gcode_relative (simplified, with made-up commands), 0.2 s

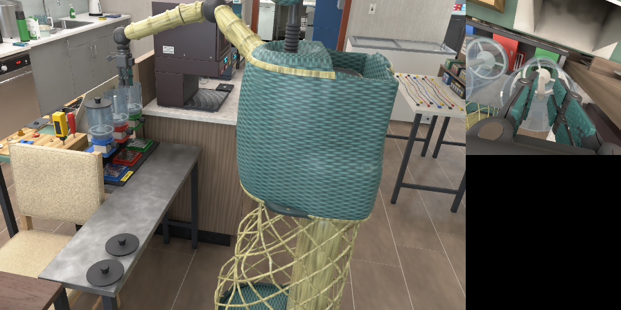R 818 -651 364, -1 0 -100, -9 -100 0, 26. Base. Camera 126 1157 952, 6 -88 -46, -99 -10 4

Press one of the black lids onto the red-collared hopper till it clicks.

G91 G1 X-3.1 Y6.3 Z25.5 A0.1 B0.0 C0.0 S32.8
